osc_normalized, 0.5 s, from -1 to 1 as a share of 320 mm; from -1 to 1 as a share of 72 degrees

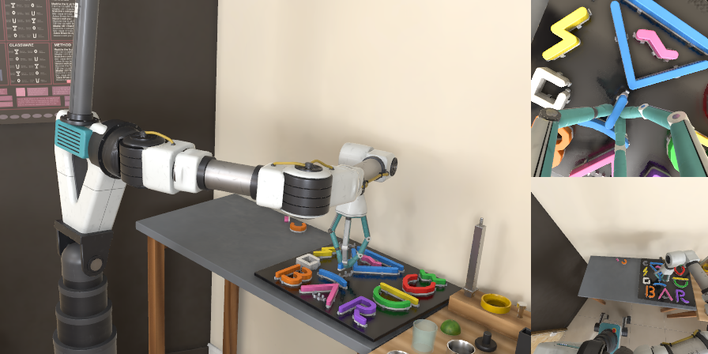R 535 -437 53, 1 0 -100, -4 -100 0, 6, tips 0 -16 199, 5 3 198, -4 4 198. Base. Camera -766 -1399 833, 67 66 -32, 71 -70 5

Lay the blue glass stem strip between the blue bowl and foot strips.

[-0.002, -0.012, -0.039, 0.011, 0.034, -0.047, 0.93, 0.000, 0.000, 0.000, 0.004, -0.001, 0.003, -0.003, -0.001, 0.003, 0.000, 0.000, 0.000]
